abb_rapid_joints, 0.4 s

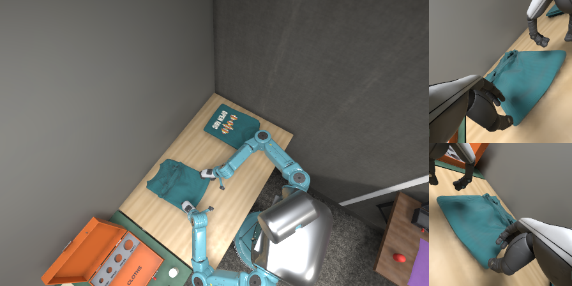R joints 84 39 -81 114 44 -77 64, 533 -109 105, 0 0 -100, 98 22 0, 33, tips 15 23 124, 21 71 125, 4 71 125. L joints 57 26 -48 112 30 -93 42, 537 99 104, 0 0 -100, -97 24 0, 34, tips 15 -22 125, 21 -71 125, 4 -71 125. Torso joints 239. Base. Camera 315 177 1385, 21 -37 -91, -89 -46 -2
T_ROB_R: MoveAbsJ [83.7,38.5,-80.8,114.0,44.5,-76.6,64.4], vmax, fine, tool0;
T_ROB_R: g_MoveTo 33.2;
T_ROB_R: Set_thumb [15.4,22.9,124.0];
T_ROB_R: Set_index [21.2,71.1,125.1];
T_ROB_R: Set_middle [4.2,71.1,125.0];
T_ROB_L: MoveAbsJ [57.5,25.5,-47.8,112.1,30.2,-92.5,41.6], vmax, fine, tool0;
T_ROB_L: g_MoveTo 33.8;
T_ROB_L: Set_thumb [15.1,-22.2,124.5];
T_ROB_L: Set_index [20.8,-71.2,125.4];
T_ROB_L: Set_middle [4.1,-70.7,125.4];
Set_torso [239.4];
Set_base [0.0,0.0,0.0];

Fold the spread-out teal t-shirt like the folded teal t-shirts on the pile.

T_ROB_R: MoveAbsJ [79.6,37.3,-84.2,110.6,37.9,-73.9,69.1], vmax, fine, tool0;
T_ROB_R: g_MoveTo 33.3;
T_ROB_R: Set_thumb [15.5,22.6,123.7];
T_ROB_R: Set_index [21.1,71.3,125.1];
T_ROB_R: Set_middle [4.2,71.3,125.1];
T_ROB_L: MoveAbsJ [52.8,25.8,-49.8,109.0,25.3,-86.4,42.5], vmax, fine, tool0;
T_ROB_L: Set_thumb [15.0,-22.3,124.5];
T_ROB_L: Set_index [20.9,-71.2,125.3];
T_ROB_L: Set_middle [4.0,-71.5,125.5];
Set_torso [238.6];
